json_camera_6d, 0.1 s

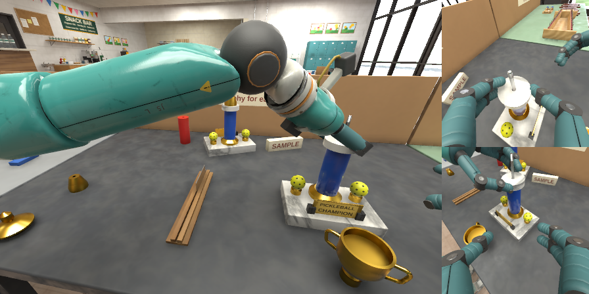R 298 52 233, -44 31 84, 82 -25 52, 73, tips 0 -46 145, 12 45 147, -12 44 146. L 217 -15 319, 78 34 52, 29 55 -78, 42, tips 0 31 145, 12 -24 146, -12 -33 147. Base. Head 9 26. Camera 1049, 0 -90 -44
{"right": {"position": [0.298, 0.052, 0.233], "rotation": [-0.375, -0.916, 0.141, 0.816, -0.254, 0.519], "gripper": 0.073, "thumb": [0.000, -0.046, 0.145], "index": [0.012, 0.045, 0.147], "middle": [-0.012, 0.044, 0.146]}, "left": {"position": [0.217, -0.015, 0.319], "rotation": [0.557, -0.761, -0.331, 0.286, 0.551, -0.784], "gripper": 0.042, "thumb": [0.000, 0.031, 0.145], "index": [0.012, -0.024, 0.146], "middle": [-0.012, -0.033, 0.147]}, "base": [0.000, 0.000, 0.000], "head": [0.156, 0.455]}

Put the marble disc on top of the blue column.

{"right": {"position": [0.298, 0.052, 0.233], "rotation": [-0.375, -0.916, 0.141, 0.816, -0.254, 0.519], "gripper": 0.074, "thumb": [0.000, -0.046, 0.145], "index": [0.012, 0.045, 0.147], "middle": [-0.012, 0.045, 0.146]}, "left": {"position": [0.217, -0.014, 0.320], "rotation": [0.558, -0.761, -0.332, 0.286, 0.551, -0.784], "gripper": 0.041, "thumb": [0.000, 0.032, 0.145], "index": [0.012, -0.025, 0.146], "middle": [-0.012, -0.034, 0.147]}, "base": [0.000, 0.000, 0.000], "head": [0.158, 0.453]}
